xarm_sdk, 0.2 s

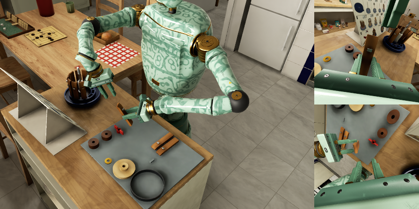R 488 46 223, -26 30 -92, 65 -66 -39, 30. L 467 133 146, 53 -71 -45, -80 -60 2, 27. Base. Camera 1035 870 1033, -54 -52 -66, -71 70 4
right.set_servo_cartesian([487.8, 45.7, 223.1, -157.0, -1.3, 44.0])
right.set_gripper_position(230)
left.set_servo_cartesian([466.5, 132.8, 145.6, 177.9, -63.1, -50.9])
left.set_gripper_position(207)
base.move(0.0, 0.0, 0.0)

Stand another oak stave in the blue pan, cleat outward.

right.set_servo_cartesian([495.5, 80.2, 223.5, -155.5, -0.5, 37.1])
left.set_servo_cartesian([468.9, 124.5, 149.2, 179.8, -65.2, -53.9])
left.set_gripper_position(3)
base.move(0.0, -0.2, 0.0)
